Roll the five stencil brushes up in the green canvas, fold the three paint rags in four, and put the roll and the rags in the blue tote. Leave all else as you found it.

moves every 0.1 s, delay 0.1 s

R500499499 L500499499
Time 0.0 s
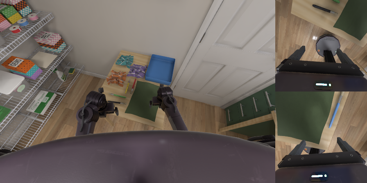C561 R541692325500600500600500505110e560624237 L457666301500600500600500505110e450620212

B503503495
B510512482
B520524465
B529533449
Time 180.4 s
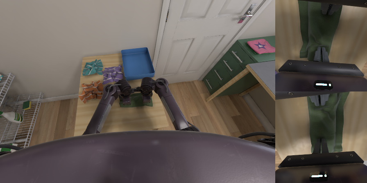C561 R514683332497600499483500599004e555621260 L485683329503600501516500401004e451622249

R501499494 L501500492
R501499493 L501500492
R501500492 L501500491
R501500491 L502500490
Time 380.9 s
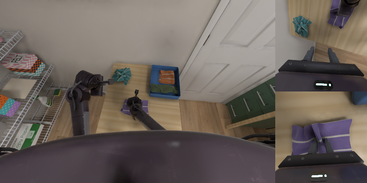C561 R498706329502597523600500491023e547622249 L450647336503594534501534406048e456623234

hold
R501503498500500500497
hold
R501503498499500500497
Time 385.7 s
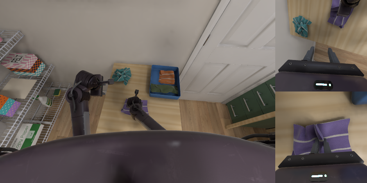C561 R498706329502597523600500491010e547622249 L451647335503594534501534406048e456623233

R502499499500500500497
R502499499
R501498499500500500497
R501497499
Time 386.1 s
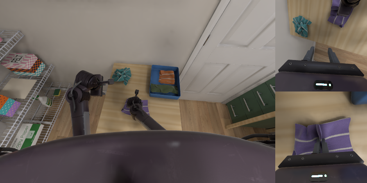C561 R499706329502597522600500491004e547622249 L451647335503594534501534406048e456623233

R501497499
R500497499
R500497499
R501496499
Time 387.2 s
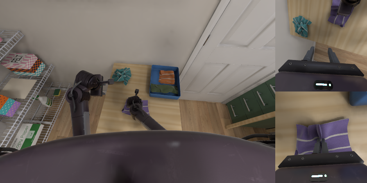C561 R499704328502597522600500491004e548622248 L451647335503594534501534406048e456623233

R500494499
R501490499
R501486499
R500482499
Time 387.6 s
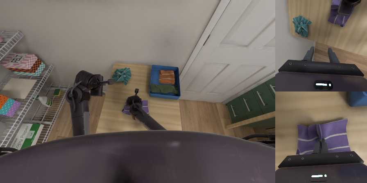C561 R499701328502597522600500491004e550623248 L451647335503594534501534406048e456623233

R500480499
R501478500
R500477500
R500476499
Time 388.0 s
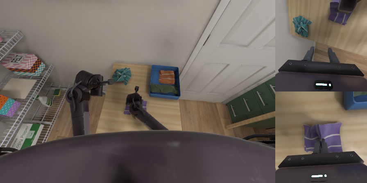C561 R498691329502597522600500491004e553623249 L451647335503594534501534406048e456623233

R501477499
R501478500
R502478501
R504477504
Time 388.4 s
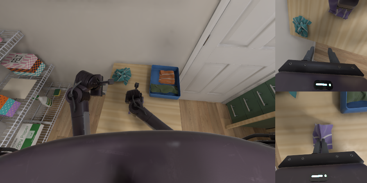C561 R499681329502597523600500491004e556623252 L451647335503594534501534406048e456623233

R506475507
R508473510
R509473512
R509475513
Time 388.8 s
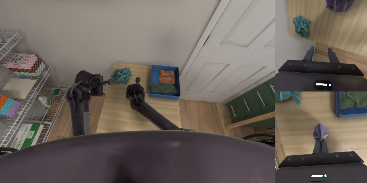C561 R502670333502597522600500491004e560622257 L451647335503594534501534406048e456623233

R508479512
R507484508
R505489505
hold
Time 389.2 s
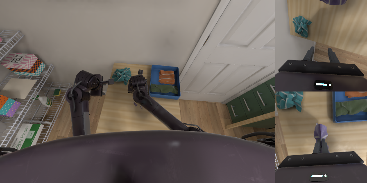C561 R504662337502597522600500491004e561621260 L450647335503594534501534406048e456623233

R501498500
hold
hold
hold
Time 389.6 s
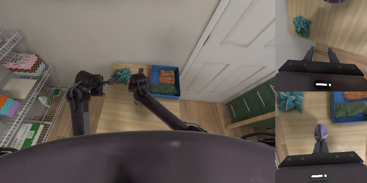C561 R505662338502597522600500491004e561621261 L451647335503594534501534406048e456623233

hold
hold
hold
hold
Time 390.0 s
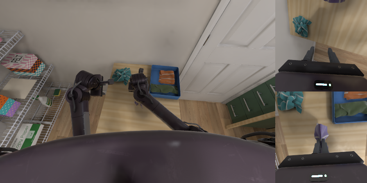C561 R505662338502597522600500491004e561621261 L450647335503594534501534406048e456623233

hold
hold
hold
hold
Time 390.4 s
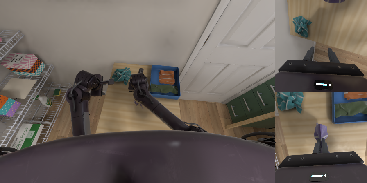C561 R505662338502597522600500491004e561621261 L450647335503594534501534406048e456623233

R503497503
R506493508
R510489516
R513486523
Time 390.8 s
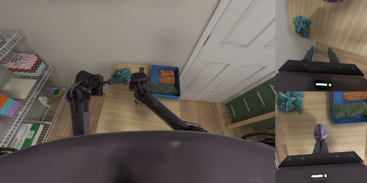C561 R507660342502597522600500491004e560620262 L451647335503594534501534406048e456623233

R516482529
R518480532
R520479535
R521479537501500500500
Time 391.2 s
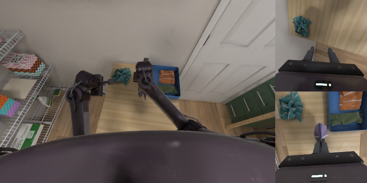C561 R514652356502598522600500491004e557618269 L450647335503594534501534406048e456623233

R521480536
R521483534
R519485533
R519486532501499500500
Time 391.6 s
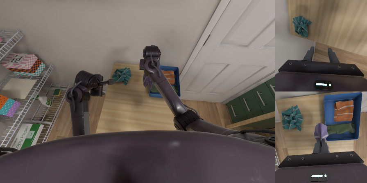C561 R523644372502597522600500491004e553612279 L450647335503594534501534406048e456623233

R520487534
R522488537
R523488538500499499500
R522489537500498499500
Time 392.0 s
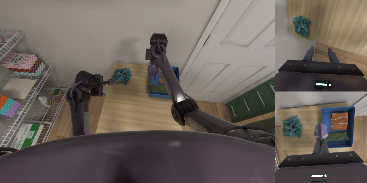C561 R531640386502597523600500492004e551603290 L450647335503594534501534406048e456623233

R519490533
R516491528501499500500
R513493520
R509495512501499500500
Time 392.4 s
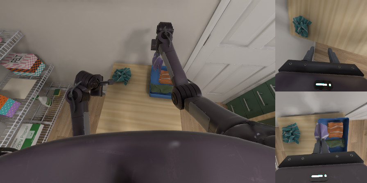C561 R539636401502597522600499494004e550592300 L450647335503594534501534406048e456623232

R504497504
R501498500
hold
hold
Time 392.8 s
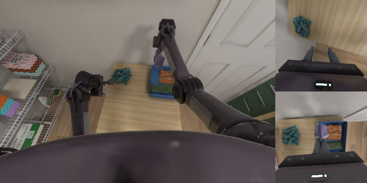C561 R540636403502597523600499495004e550591301 L450647335503594534501534406048e456623232

hold
hold
hold
R501498497
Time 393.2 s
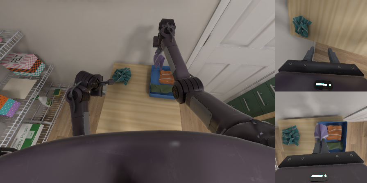C561 R540636403502597523600499495004e550591301 L450647335503594534501534406048e456623232

hold
hold
hold
hold
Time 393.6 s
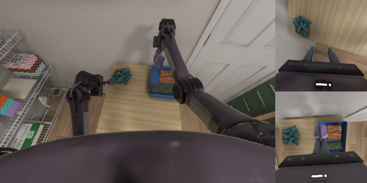C561 R540636403502597523600499495004e550591301 L450647335503594534501534406048e456623232

R500500498 L500500499
R500503498e502501502 L500504499e499505501
R500509498e502508503 L500510499e499511501
R501516498e501514503 L500516499e500517502
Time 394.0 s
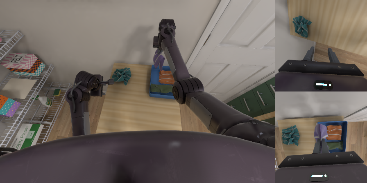C561 R540636403502597523600499495004e551592301 L450648335503594534501534406048e456624232

R500521499e499516503 L500520499e499520502
R500525499e499517502 L500525499e496521500
R500522498e499517502 L500523499e497521501
R500519498e500517502 L500520499e500520502
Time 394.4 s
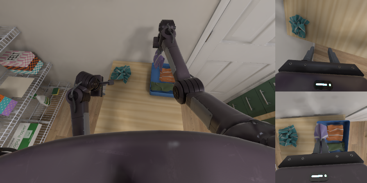C561 R540637403502597523600499495004e551592300 L450649335503594534501534406048e455623231

R500518498e500516503 L500519499e500520503
R501519498e499516503 L500519499e500520502
R500519498e499516503 L500519499e500520502
R500518499e500516503 L500518499e501520503
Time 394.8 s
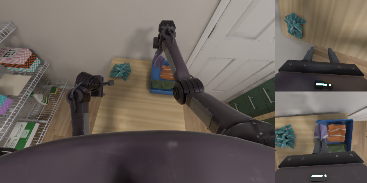C561 R540637403502597523600499495004e551592301 L450649335503594534501534406048e455623231

R500519499e500516503 L500519499e500520502
R500518498e499516503 L500519499e500520502
R500518498e499516502 L500519498e500520502
R500518498e500516503 L500518499e500520502
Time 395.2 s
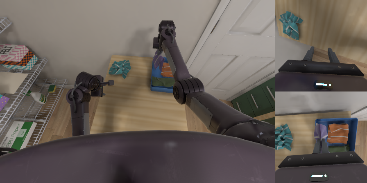C561 R540637403502597523600499495004e551593301 L450649335503594534501534406048e455624231

R501518498e500516503 L501519499e500520502
R501517499e500516503 L501518499e501520503
R500513499e500516503 L500514499e504520504
R500507498e500510503 L500507499e504514504
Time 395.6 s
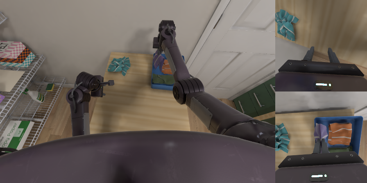C561 R540637403502597523600499495004e551592301 L451649335503594534501534406048e456624232

R500501498 Le501505503
hold
hold
hold
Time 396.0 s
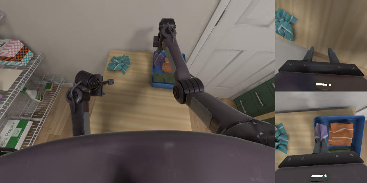C561 R540635403502597523600499495004e551591301 L450647335503594534501534406048e456623232

hold
hold
hold
hold
R500501499
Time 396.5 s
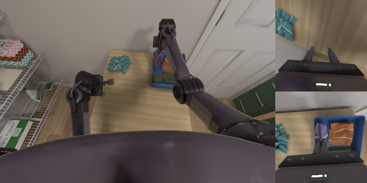C561 R540635403502597523600499495004e551591301 L451647335503594534501534406048e456623232

R500504500500501500500
R499507500
R499508501
R500508500500501501500
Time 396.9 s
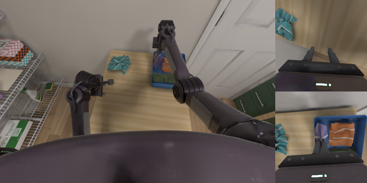C561 R540639404502597523600499494004e550590301 L451647335503594534501534406048e456623232

R501506499
R505505498500501501500
R509503498500500502500
R514502497500500504500
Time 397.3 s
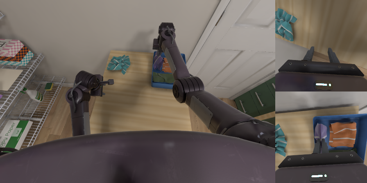C561 R542641404500597522600502493004e551591301 L451647335503594534501534406048e456623232

R517502497501500504500
R518503497501500504500
R517504497500500505500
R517505497500499505500
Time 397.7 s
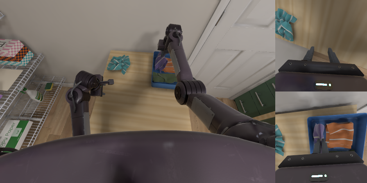C561 R549643403494597523599508493004e553593300 L450647335503594534501534406048e456623232

R516506497501499504500
R516507496501500504500
R517508496500500505500
R516509497500500505500
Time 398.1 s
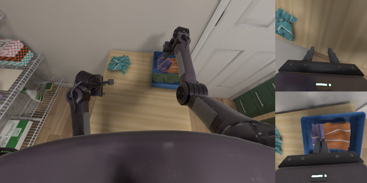C561 R557647402486596523598516494004e556595299 L450647335503594534501534406048e456623232

R515509498501500505500
R515510497501499504500
R514509497500499504500
R513509497500499504500
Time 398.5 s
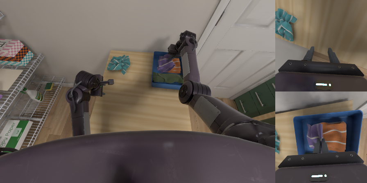C561 R564652402479595523597523495004e558594299 L450647335503594534501534406048e456623232

R513510497501499504500
R513511497501499504500
R512510497501499503500
R510509497500500503500
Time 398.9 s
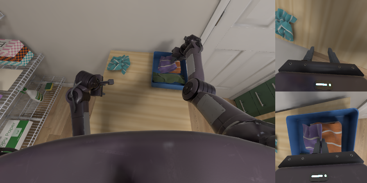C561 R569656402474594524596527496004e562593300 L450647335503594534501534406048e456623232

R509508497500500503500
R507505498
R504503498
R501500498500500501500
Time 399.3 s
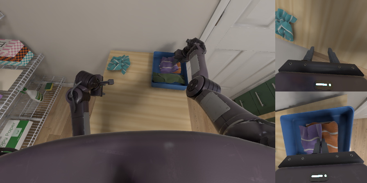C561 R572660401472593524595530496004e565591301 L450647335503594534501534406048e456623232

hold
hold
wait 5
R499500497
R500501497500499501500
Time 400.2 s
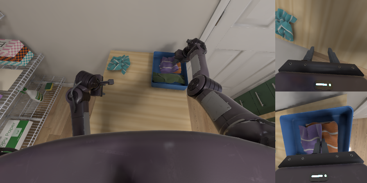C561 R572660401471593524595531496004e565591302 L450647335503594534501534406048e456623232

R501502498501499502500
R502502499501500502500
R501502498
R501500498500500501500
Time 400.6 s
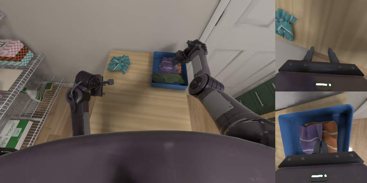C561 R573661401469592524594533497004e567589302 L450647335503594534501534406048e456623232

hold
hold
R498499497
hold
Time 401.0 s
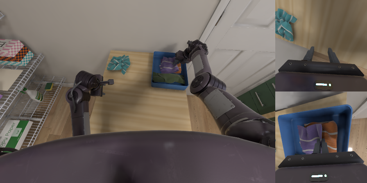C561 R573662401468592524594534497004e568588303 L450647335503594534501534406048e456623232

hold
hold
R500498497500500500518
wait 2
R499498498
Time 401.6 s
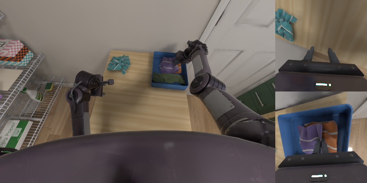C561 R573662401468592524594534497022e567589303 L450647335503594534501534406048e456623232

hold
hold
R500498498
R500497498
R501495497
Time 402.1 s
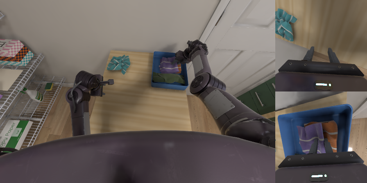C561 R573662401468592524594534497022e568588303 L450647335503594534501534406048e456623232

R501495497
R503494498
R506491497501500499500
R508489497
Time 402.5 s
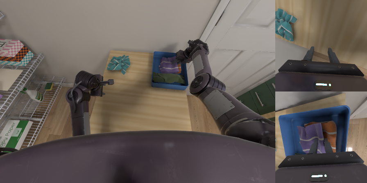C561 R575659401468592524594533497022e567590302 L450647335503594534501534406048e456623232

R508488497500500498500
R507485497499500497500
R504484497499501497500
R503480497500502495500
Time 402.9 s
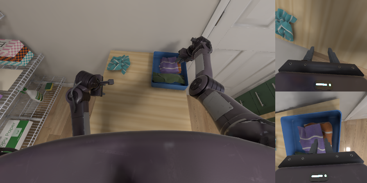C561 R578654400472593524595530496022e566591301 L450647335503594534501534406048e456623232

R501476496499502491500
R499474494499502490500 L499499499
R498474493499502491500
R496477491499502492500
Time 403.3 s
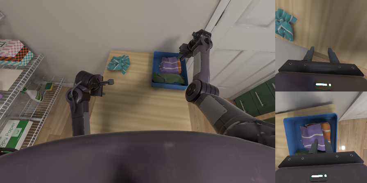C561 R579644399484596524598518493022e564596298 L450647335503594534501534406048e456623232

R494477489499501493500
R493480488499501495500
R494485490500501496500
R496491493
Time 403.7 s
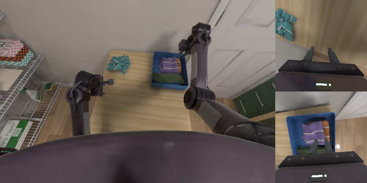C561 R576635395494597523599508491022e563600294 L450647335503594534501534406048e456623232

hold
R499498499
hold
hold
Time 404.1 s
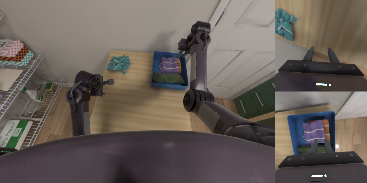C561 R576634394495597523599508491022e563600294 L450647335503594534501534406048e456623232

hold
hold
R500499500
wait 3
L503500505500498499460
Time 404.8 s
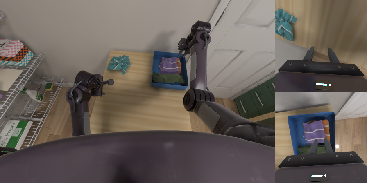C561 R576634394495597523599508491022e563600294 L450647335503594534501534406048e456623232

L506500513501495498460
L511501524501492496460
L515502533501489495500
L519502539501486494463
